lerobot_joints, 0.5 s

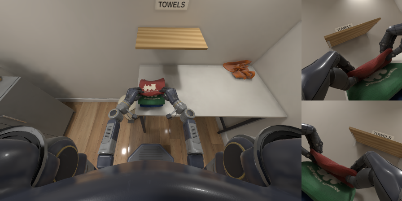R joints 17 -10 -14 89 100 -35 -95, 502 -76 108, 62 49 -61, 61 19 77, 3, tips 17 37 125, 18 57 127, 3 54 126, -12 47 122, -27 49 109. L joints 9 -9 -10 89 102 -32 -97, 500 61 109, 61 -50 -61, -60 20 -77, 4, tips 16 -34 125, 21 -53 126, 3 -52 127, -13 -47 122, -28 -49 109. Torso joints 630. Base. Head 0 60. Camera 99 0 695, 50 0 -87, 0 -100 0
{"right_j1.pos": 17.0, "right_j2.pos": -9.6, "right_j3.pos": -13.5, "right_j4.pos": 89.4, "right_j5.pos": 99.6, "right_j6.pos": -34.7, "right_j7.pos": -95.1, "right_grip.pos": 3, "right_thumb_x.pos": 16.7, "right_thumb_y.pos": 37.5, "right_thumb_z.pos": 125.0, "right_index_x.pos": 18.0, "right_index_y.pos": 57.0, "right_index_z.pos": 127.0, "right_middle_x.pos": 3.0, "right_middle_y.pos": 53.6, "right_middle_z.pos": 126.3, "right_ring_x.pos": -12.2, "right_ring_y.pos": 46.7, "right_ring_z.pos": 121.6, "right_little_x.pos": -27.2, "right_little_y.pos": 48.8, "right_little_z.pos": 108.8, "left_j1.pos": 9.4, "left_j2.pos": -9.4, "left_j3.pos": -9.8, "left_j4.pos": 89.4, "left_j5.pos": 101.9, "left_j6.pos": -31.7, "left_j7.pos": -96.5, "left_grip.pos": 4, "left_thumb_x.pos": 15.9, "left_thumb_y.pos": -33.5, "left_thumb_z.pos": 125.0, "left_index_x.pos": 21.4, "left_index_y.pos": -53.1, "left_index_z.pos": 126.4, "left_middle_x.pos": 3.1, "left_middle_y.pos": -51.8, "left_middle_z.pos": 126.9, "left_ring_x.pos": -12.7, "left_ring_y.pos": -47.1, "left_ring_z.pos": 122.1, "left_little_x.pos": -27.7, "left_little_y.pos": -48.9, "left_little_z.pos": 109.4, "t1.pos": 630.1, "forward.pos": 0.0, "left.pos": 0.0, "turn_left.pos": 0.0, "pan.pos": -0.1, "tilt.pos": 59.9}

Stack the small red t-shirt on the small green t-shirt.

{"right_j1.pos": 17.6, "right_j2.pos": -15.4, "right_j3.pos": -12.4, "right_j4.pos": 91.0, "right_j5.pos": 100.4, "right_j6.pos": -36.4, "right_j7.pos": -98.3, "right_grip.pos": 0, "right_thumb_x.pos": 18.6, "right_thumb_y.pos": 68.9, "right_thumb_z.pos": 111.0, "right_index_x.pos": 19.6, "right_index_y.pos": 35.7, "right_index_z.pos": 118.6, "right_middle_x.pos": 4.4, "right_middle_y.pos": 43.6, "right_middle_z.pos": 121.2, "right_ring_x.pos": -11.6, "right_ring_y.pos": 44.3, "right_ring_z.pos": 120.2, "right_little_x.pos": -27.2, "right_little_y.pos": 48.9, "right_little_z.pos": 108.8, "left_j1.pos": 10.0, "left_j2.pos": -15.1, "left_j3.pos": -9.4, "left_j4.pos": 91.2, "left_j5.pos": 102.9, "left_j6.pos": -32.8, "left_j7.pos": -99.5, "left_grip.pos": 0, "left_thumb_x.pos": 18.9, "left_thumb_y.pos": -65.3, "left_thumb_z.pos": 111.6, "left_index_x.pos": 19.4, "left_index_y.pos": -32.6, "left_index_z.pos": 117.6, "left_middle_x.pos": 4.8, "left_middle_y.pos": -41.0, "left_middle_z.pos": 121.5, "left_ring_x.pos": -12.6, "left_ring_y.pos": -46.5, "left_ring_z.pos": 121.9, "left_little_x.pos": -27.0, "left_little_y.pos": -48.5, "left_little_z.pos": 109.3, "t1.pos": 630.1, "forward.pos": 0.0, "left.pos": 0.0, "turn_left.pos": 0.0, "pan.pos": -0.2, "tilt.pos": 59.8}
